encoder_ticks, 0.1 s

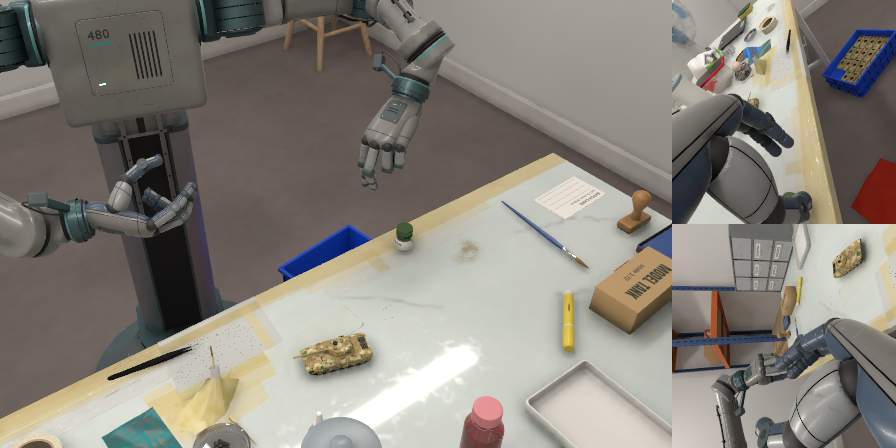R joints 106 52 46 116 60 -50 -5, 422 26 968, -40 80 44, 64 59 -48, 50, tips 15 15 122, 24 80 123, 7 80 123, -9 31 78, -18 32 70. L joints 113 110 72 118 -44 -83 -25, 395 371 879, 2 0 -100, -58 82 -1, 47, tips 15 -16 122, 24 -78 123, 6 -78 123, -9 -31 79, -19 -32 70. Torso joints 718. Camera 1303 -7 1565, -74 24 -63, 32 95 -1
3253,2643,2570,3369,2733,1479,1994,50,15,15,122,24,80,123,7,80,123,-9,31,78,-18,32,70,3333,3297,2863,3391,1543,1104,1758,47,15,-16,122,24,-78,123,6,-78,123,-9,-31,79,-19,-32,70,718

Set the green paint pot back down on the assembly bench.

3252,2642,2570,3368,2733,1480,1994,51,15,14,121,24,81,122,7,80,123,-9,31,78,-18,32,71,3321,3398,2954,3523,1505,1080,1945,47,15,-17,122,24,-78,123,6,-78,123,-9,-31,78,-18,-32,71,718
